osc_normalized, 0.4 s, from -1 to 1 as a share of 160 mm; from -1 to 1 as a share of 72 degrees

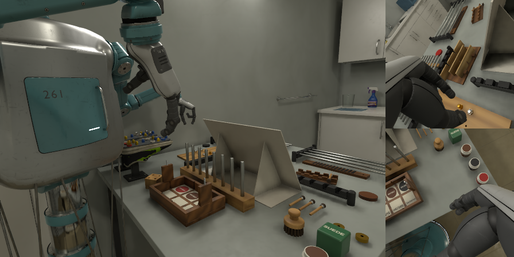R 412 -5 378, -72 23 -66, 69 19 -69, 96, tips 15 -12 123, 21 106 124, 4 106 125. L 58 669 228, 1 0 -100, -85 -53 -1, 14, tips 15 -26 125, 15 -68 126, 6 -43 74. Base. Camera 729 -331 416, -53 83 -18, 84 53 -4

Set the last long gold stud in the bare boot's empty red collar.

[0.000, 0.000, 0.000, 0.000, 0.000, 0.000, -1.00, 0.000, 0.000, 0.000, 0.000, 0.000, 0.000, 0.000, 0.000, 0.000, 0.144, 0.335, -0.319, 0.000, 0.003, 0.322, 0.71, 0.000, 0.000, 0.000, 0.000, 0.000, 0.000, 0.000, 0.000, 0.000, 0.000, 0.000, 0.000]
